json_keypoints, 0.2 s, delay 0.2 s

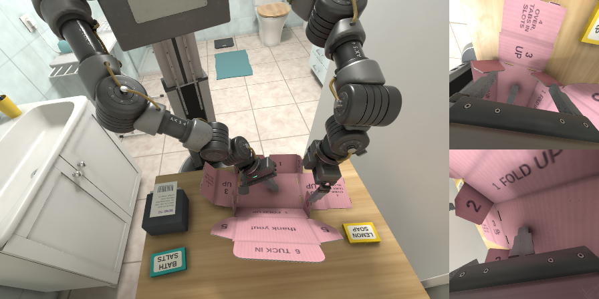R 542 121 16, 35 48 -80, -34 -73 -59, 0. L 597 198 91, -12 -14 -98, 90 -42 -5, 110. Base. Camera 835 -93 645, -63 15 -76, 36 92 -12
{"right": {"points": [500.1, 64.0, 112.5, 545.5, 128.8, 21.8, 538.7, 114.2, 10.1]}, "left": {"points": [611.5, 215.2, 209.4, 656.1, 170.9, 88.2, 538.5, 226.1, 94.6]}, "base": [0.0, 0.0, 0.000]}

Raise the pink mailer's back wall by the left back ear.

{"right": {"points": [500.6, 64.1, 104.6, 545.4, 128.0, 12.9, 538.4, 112.9, 1.2]}, "left": {"points": [582.3, 230.2, 195.4, 612.0, 192.8, 72.3, 513.1, 239.2, 83.4]}, "base": [-0.1, 0.0, 0.000]}
